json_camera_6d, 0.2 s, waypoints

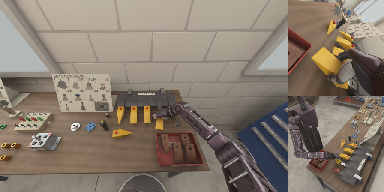R 111 165 665, 4 60 80, -98 -13 15, 38, tips 14 15 105, 21 66 105, 6 65 105, -9 36 47, -18 35 43. Base. Camera 650, 0 -70 -71
{"arm": {"position": [0.111, 0.165, 0.665], "rotation": [-0.193, 0.790, -0.582, -0.980, -0.130, 0.148], "gripper": 0.038, "thumb": [0.014, 0.015, 0.105], "index": [0.021, 0.066, 0.105], "middle": [0.006, 0.065, 0.105], "ring": [-0.009, 0.036, 0.047], "little": [-0.018, 0.035, 0.043]}, "base": [0.000, 0.000, 0.000]}

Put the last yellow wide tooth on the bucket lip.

{"arm": {"position": [0.108, 0.148, 0.670], "rotation": [-0.168, 0.798, -0.578, -0.985, -0.109, 0.135], "gripper": 0.023, "thumb": [0.017, 0.056, 0.086], "index": [0.018, 0.041, 0.099], "middle": [0.005, 0.042, 0.097], "ring": [-0.008, 0.035, 0.048], "little": [-0.018, 0.034, 0.044]}, "base": [0.000, 0.000, 0.000]}
